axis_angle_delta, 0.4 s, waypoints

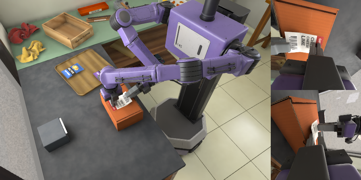R 472 -63 109, 93 -13 -34, 33 -5 94, 16. L 560 -76 101, 0 0 -100, 99 -15 0, 6. Base. Camera 821 450 934, -38 -49 -78, -79 61 0

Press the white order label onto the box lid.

right position: -1.4 0.3 0.9; rotation: -0.05 0.97 0.24 0.2; gripper: 1.6
left position: 0.1 0.1 -0.5; rotation: -0.19 -0.98 0.02 0.1; gripper: 0.8
base: 0.0 0.0 0.0
